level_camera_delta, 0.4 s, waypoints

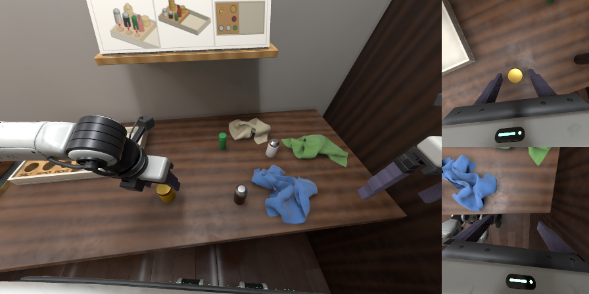R 401 346 159, 1 100 0, 100 -1 -5, 128. L -170 421 225, 3 97 25, 99 0 -13, 75. Base. Head 3 49. Camera 1304, 0 75 66, 100 0 0

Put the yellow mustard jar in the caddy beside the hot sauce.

L497538500501500500500 B500500500 E500499
